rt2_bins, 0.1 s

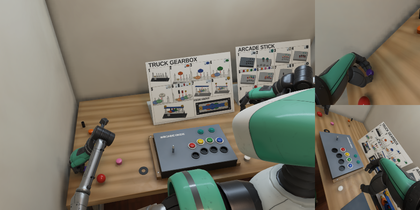R 421 -146 205, 0 0 -100, 80 61 0, 45, tips 15 17 124, 24 76 126, 6 77 125, -10 40 66, -21 39 60. L 447 503 20, -1 1 -100, -18 -98 0, 17, tips 15 -31 124, 24 -63 125, 6 -62 125, -10 -41 64, -21 -39 58. Base. Camera -159 308 789, 77 -13 -63, -18 -98 -2

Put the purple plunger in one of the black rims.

0 128 128 128 128 128 128 135 128 128 128 128 128 128 128 128 128 128 128 128 128 128 128 128 128 133 128 128 128 250 128 128 128 128 128 128 128 129 127 128 128 127 128 128 128 128 128 128
